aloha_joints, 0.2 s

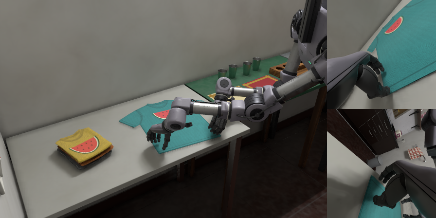R joints 4 -8 90 -140 84 63, 438 12 831, 42 22 -88, -30 95 9, 45, tips 15 17 124, 23 77 125, 5 77 125, -14 78 122, -35 78 109. L joints 43 -5 49 24 -62 -61, 689 151 831, 15 7 -99, -59 81 -4, 45, tips 15 -17 125, 23 -77 125, 5 -77 125, -13 -77 122, -34 -78 109. Torso joints 478. Base. Camera 539 1263 1703, 10 -85 -52, -99 -11 -2
[0.754, -0.082, 0.849, 0.421, -1.078, -1.059, 0.47, 0.015, -0.017, 0.125, 0.023, -0.077, 0.125, 0.005, -0.077, 0.125, -0.013, -0.077, 0.122, -0.034, -0.078, 0.109, 0.071, -0.148, 1.566, -2.439, 1.461, 1.096, 0.47, 0.015, 0.017, 0.124, 0.023, 0.077, 0.125, 0.005, 0.077, 0.125, -0.014, 0.078, 0.122, -0.035, 0.078, 0.109, 0.478, 0.000, 0.000, 0.000]

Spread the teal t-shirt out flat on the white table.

[0.766, -0.084, 0.813, 0.421, -1.059, -1.066, 0.47, 0.015, -0.016, 0.125, 0.023, -0.077, 0.125, 0.005, -0.077, 0.125, -0.014, -0.078, 0.122, -0.034, -0.078, 0.109, 0.067, -0.144, 1.561, -2.443, 1.449, 1.083, 0.47, 0.015, 0.017, 0.124, 0.023, 0.077, 0.125, 0.005, 0.078, 0.125, -0.014, 0.077, 0.122, -0.034, 0.077, 0.109, 0.478, 0.000, 0.000, 0.000]
